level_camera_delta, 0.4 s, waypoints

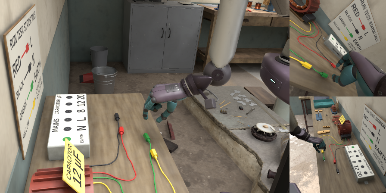R 57 421 720, -29 93 22, -95 -26 -14, 15, tips 15 26 124, 15 68 125, 6 43 74, -10 40 67, -21 39 60. Camera 509, 3 44 90, 100 -7 0

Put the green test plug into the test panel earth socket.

R496548480560491492501t500500500i501500500m500500500r500500499l500500500
